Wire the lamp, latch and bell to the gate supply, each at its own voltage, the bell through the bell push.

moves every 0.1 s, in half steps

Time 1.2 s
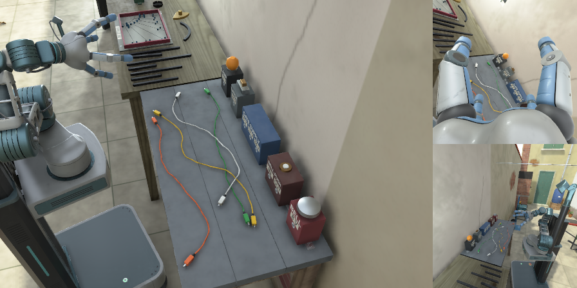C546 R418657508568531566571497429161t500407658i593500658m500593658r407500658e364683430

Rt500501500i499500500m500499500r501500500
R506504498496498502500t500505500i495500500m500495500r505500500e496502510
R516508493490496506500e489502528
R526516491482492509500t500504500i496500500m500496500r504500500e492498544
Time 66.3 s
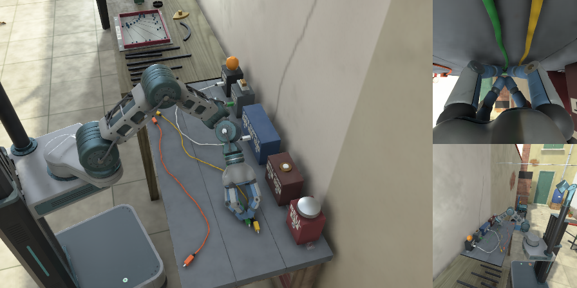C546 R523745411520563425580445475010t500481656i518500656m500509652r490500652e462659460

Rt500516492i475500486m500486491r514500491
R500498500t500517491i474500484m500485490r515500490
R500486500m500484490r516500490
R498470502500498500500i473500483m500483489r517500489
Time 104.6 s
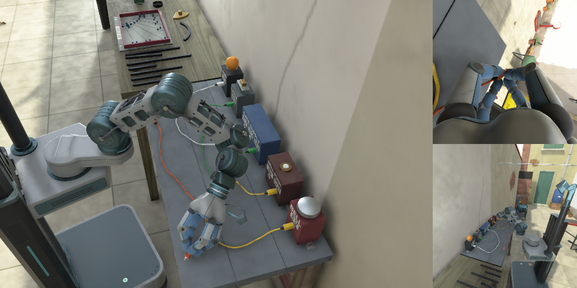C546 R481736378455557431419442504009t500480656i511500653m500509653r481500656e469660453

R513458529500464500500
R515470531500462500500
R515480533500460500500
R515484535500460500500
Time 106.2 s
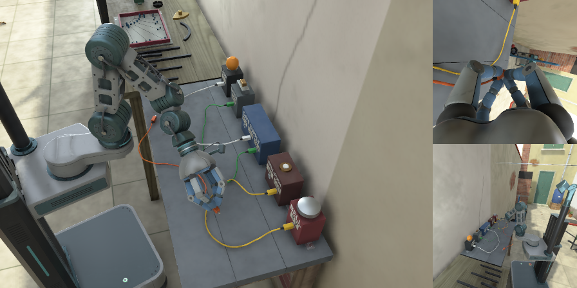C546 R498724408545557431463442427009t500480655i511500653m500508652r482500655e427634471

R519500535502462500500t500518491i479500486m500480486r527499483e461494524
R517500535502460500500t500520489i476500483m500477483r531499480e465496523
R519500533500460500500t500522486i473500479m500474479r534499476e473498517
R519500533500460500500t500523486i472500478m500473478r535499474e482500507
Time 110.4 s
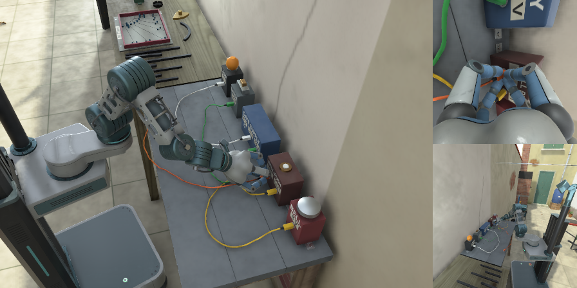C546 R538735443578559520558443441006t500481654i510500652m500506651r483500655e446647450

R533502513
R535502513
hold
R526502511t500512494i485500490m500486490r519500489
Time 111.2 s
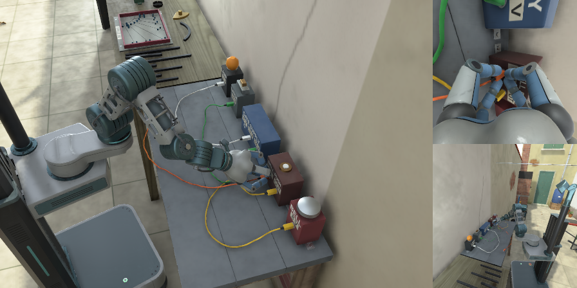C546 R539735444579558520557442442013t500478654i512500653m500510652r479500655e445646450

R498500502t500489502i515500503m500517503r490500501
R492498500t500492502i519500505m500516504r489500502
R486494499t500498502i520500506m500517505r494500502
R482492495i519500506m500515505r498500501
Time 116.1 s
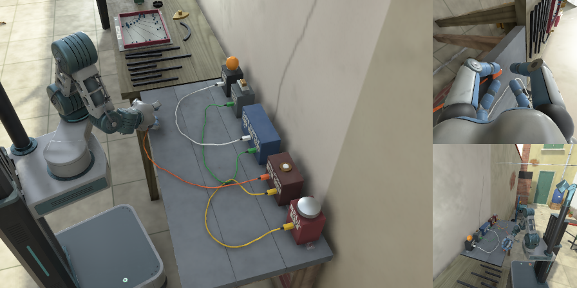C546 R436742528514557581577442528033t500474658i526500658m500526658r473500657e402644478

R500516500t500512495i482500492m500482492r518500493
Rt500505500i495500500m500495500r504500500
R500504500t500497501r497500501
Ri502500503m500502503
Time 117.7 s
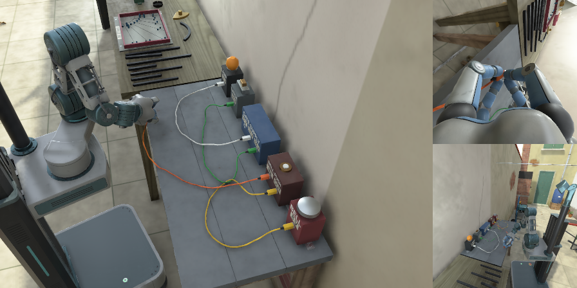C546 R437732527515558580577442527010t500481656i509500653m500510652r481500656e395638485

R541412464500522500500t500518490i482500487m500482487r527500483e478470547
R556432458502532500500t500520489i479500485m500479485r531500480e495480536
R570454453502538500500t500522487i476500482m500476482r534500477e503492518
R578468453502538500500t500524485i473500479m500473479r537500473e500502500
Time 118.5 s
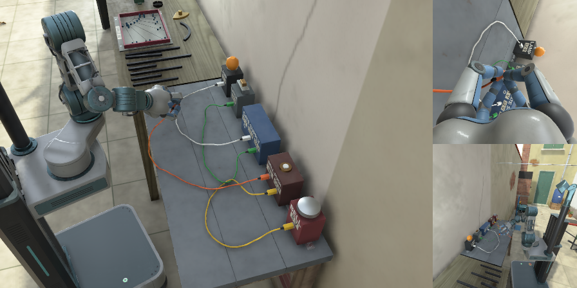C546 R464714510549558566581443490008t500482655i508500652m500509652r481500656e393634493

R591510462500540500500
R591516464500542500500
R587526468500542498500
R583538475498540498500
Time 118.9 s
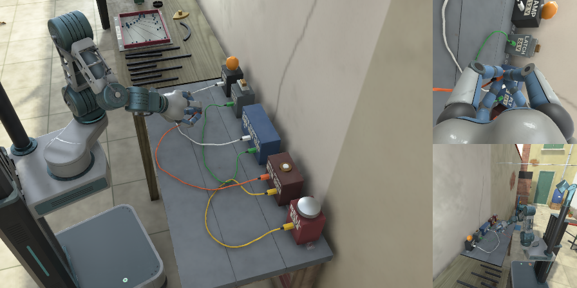C546 R483717502565558549575443468008t500482655i508500652m500509652r481500656e399635492

R579554485498540500500
R574566497498542500500e544520498
R572568509498538500500e550526508
R575556519498528498500
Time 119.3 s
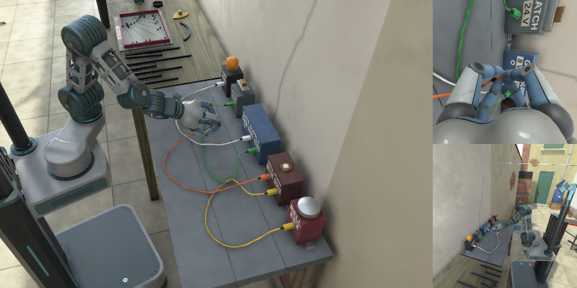C546 R502730500577558527562443446008t500482655i508500652m500509652r481500656e409638491

R575538521498518498500
R563520517
R547506514500504500500
R536502509
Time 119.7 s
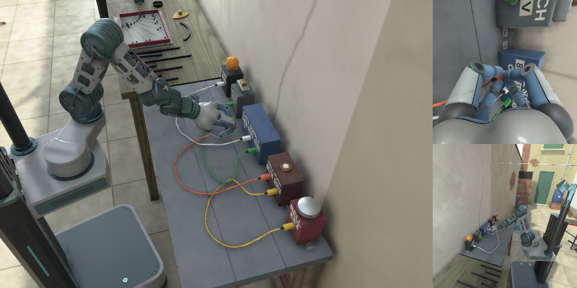C546 R515735503579558521557443442008t500482655i508500652m500509652r481500656e419642493

R526502507t500522487i476500481m500476481r534500475
R520500505t500516491i483500488m500483488r528500483
R518500503t500511495i490500494m500490494r520500489
R518500505t500509496i493500496m500493496r517501491
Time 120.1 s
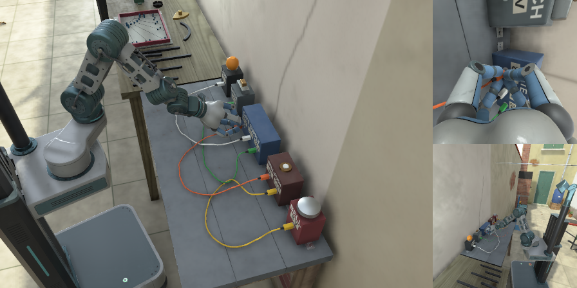C546 R520735504579558520557443442009t500482656i509500652m500509652r481500656e422643494

R518500505
R520498505t500513494i488500493m500488493r522500488
R520500505t500516492i484500489m500484489r526500485
Rt500518490i480500486m500480486r529500481
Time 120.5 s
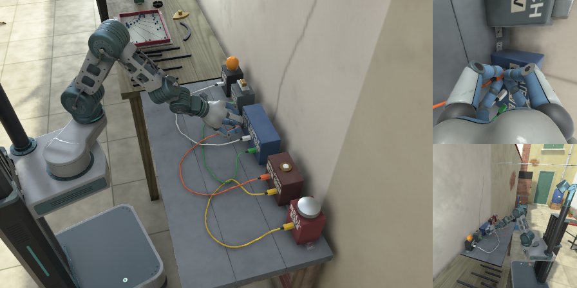C546 R521735505578559520558443442009t500481656i509500652m500510652r481500656e423644494

Rt500521487i477500483m500477483r532500479
Rt500524485i474500480m500474480r535500475
Rt500524485i473500479m500473479r536500474
hold
R516500505
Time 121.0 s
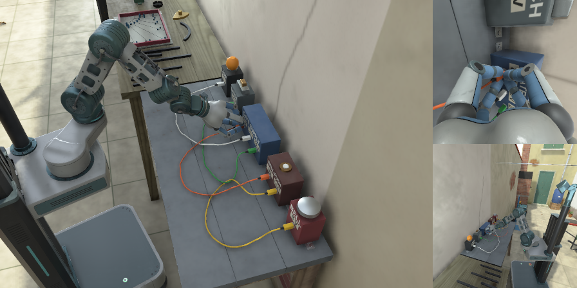C546 R521735505578559520558443442008t500482655i508500652m500509652r482500655e423644494

R522500507
R526500507
R526502507
R524500507
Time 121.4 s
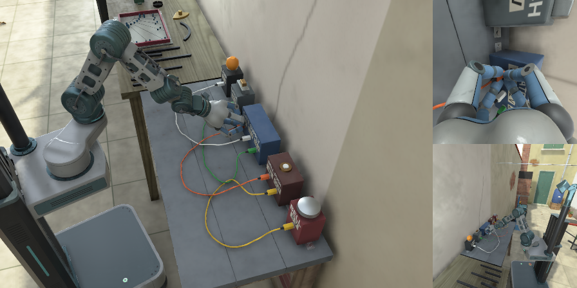C546 R523735505578559520558443442008t500482655i508500652m500509652r482500655e424644495

hold
hold
R528500509
R532500511
R536502511
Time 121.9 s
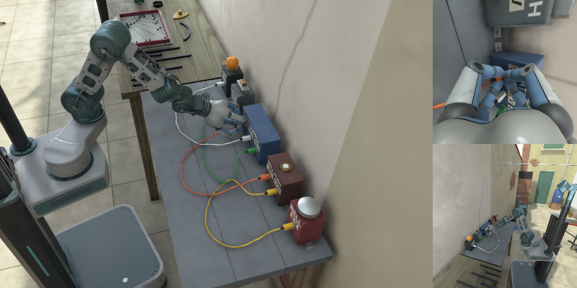C546 R523735505577560520559444442008t500482654i508500652m500509652r482500655e425644495

R541502512
R541502512
R539502512t500518491i479500485m500479485r528500483
R524502507t500506497i493500495m500493495r510500495
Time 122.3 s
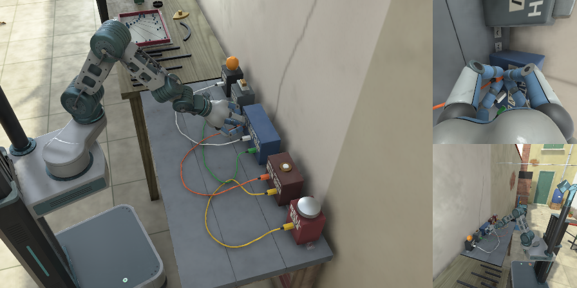C546 R523736505577561520559444442008t500482654i508500652m500509652r481500654e425644495

R510500504t500499500i501500500m500501500r499500500
R506498502t500497500i503500500m500503500r497500500
R504500502t500496500i505500500m500505500r496500500
R502498500t500490501i515500503m500515503r490500501
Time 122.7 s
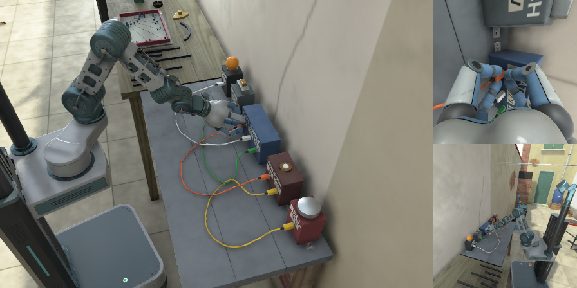C546 R523735505578559520558443442014t500479654i511500651m500511651r478500654e424644495

R498498500t500487503i517500505m500517505r488500503
R492494498t500492503i520500507m500519507r491500503
R488492496t500498502i520500507m500520507r498500502
R482492495i519500506m500519506
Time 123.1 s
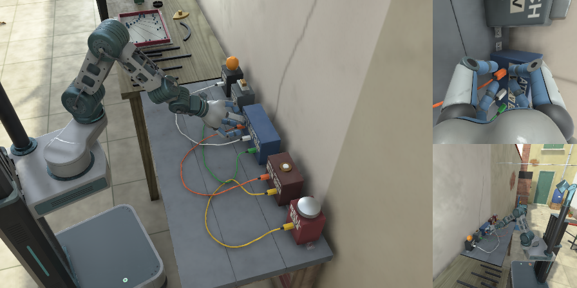C546 R520734504579558520557443441039t500468657i525500655m500525655r467500657e422643494

R478492495i517500504m500516504
R484496497
Ri499500500m500498500
R498502500i493500499m500493499
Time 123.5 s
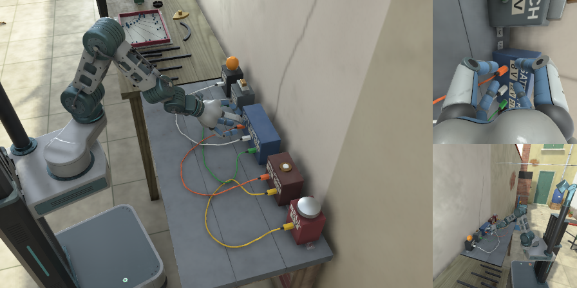C546 R517733503579558520557442442052t500469658i540500659m500539659r469500658e420642494

Ri492500498m500492498
hold
R492492500i497500499
R476482501
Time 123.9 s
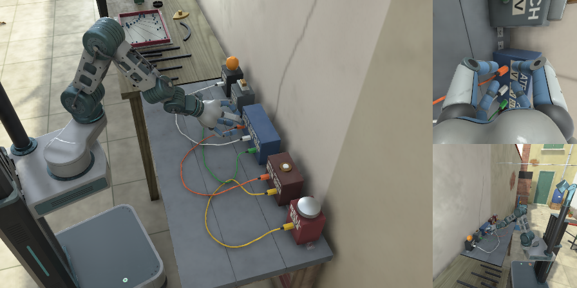C546 R517733504579558520557443442044t500469658i532500657m500532657r469500658e419642494

R452466506500498500500t500488500i511500500m500511500r488500500
R431454515502496500500t500487500i513500500m500513500r487500500
R417448527506492502500
R413450536506490502500
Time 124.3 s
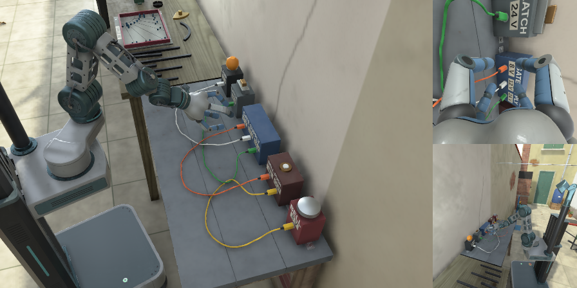C546 R504724507578558524559444442067t500457658i543500658m500543657r458500658e404636497

R414454542506490502500e395486522
R416456543508490502500r499500500e395492518
R428460539506492502500e410494514
R451472528
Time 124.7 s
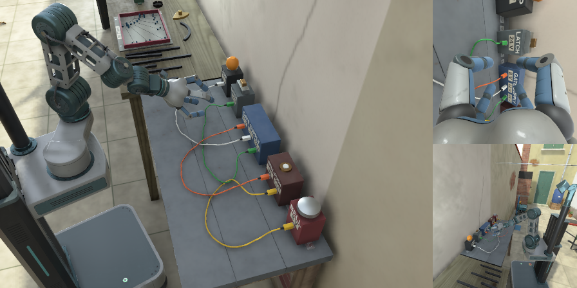C546 R488716515576557531563447444070t500456658i544500657m500545657r456500658e383634501

R473486517502498502500
R488494506
R498498500
hold
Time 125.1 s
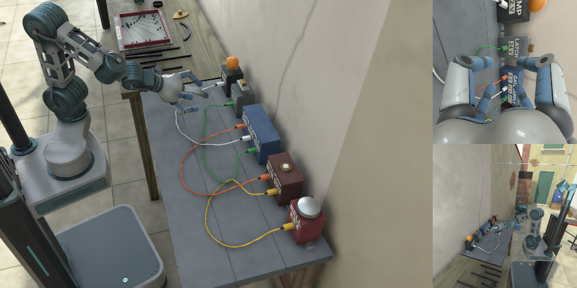C546 R483713518575557533564448444070t500456658i544500657m500545657r456500658e378633502

hold
hold
hold
hold
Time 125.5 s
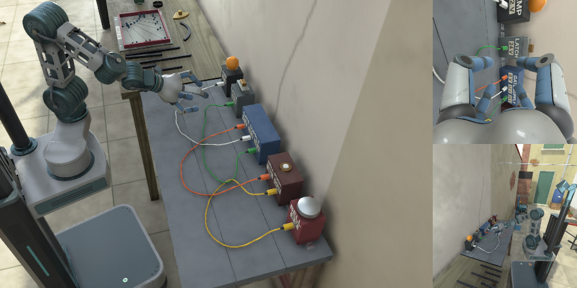C546 R483713518575557533564448444070t500456658i544500657m500545657r456500658e378633502

hold
hold
hold
hold
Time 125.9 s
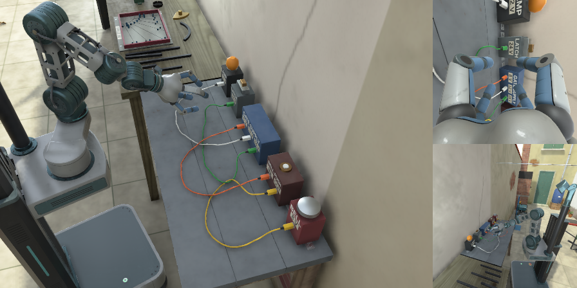C546 R483713518575557533564448444070t500456658i544500657m500545657r456500658e378633502

done
